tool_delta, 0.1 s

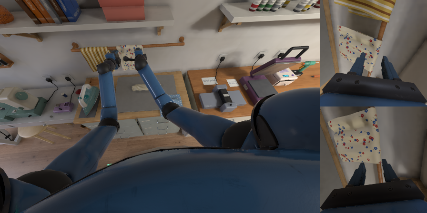R -155 496 710, -21 32 92, -7 -95 31, 47. L -301 493 678, 2 30 95, -7 -95 30, 47. Base. Camera 1715, 0 88 48, 100 0 0

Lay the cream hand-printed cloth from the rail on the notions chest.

R497500500500500500500 L497500501500500500500 B515545466
